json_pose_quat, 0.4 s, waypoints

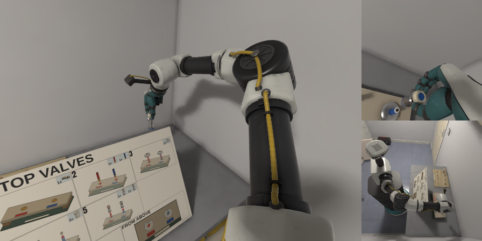R 540 -546 1074, 0 0 -100, 84 -54 0, 22, tips 15 28 124, 24 64 126, 6 66 125, -10 42 56, -22 42 51. Base. Head -55 26. Camera 90 -81 1405, 48 -73 -48, -81 -58 7
{"arm": {"position": [0.540, -0.546, 1.074], "rotation": [0.001, 0.877, 0.481, 0.001], "gripper": 0.022, "thumb": [0.015, 0.028, 0.124], "index": [0.024, 0.064, 0.126], "middle": [0.006, 0.066, 0.125], "ring": [-0.010, 0.042, 0.056], "little": [-0.022, 0.042, 0.051]}, "base": [0.000, 0.000, 0.000], "head": [-0.957, 0.452]}

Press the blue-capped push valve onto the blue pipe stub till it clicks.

{"arm": {"position": [0.539, -0.549, 1.074], "rotation": [0.001, 0.877, 0.480, 0.001], "gripper": 0.007, "thumb": [0.017, 0.042, 0.120], "index": [0.023, 0.055, 0.123], "middle": [0.006, 0.060, 0.123], "ring": [-0.011, 0.043, 0.056]}}
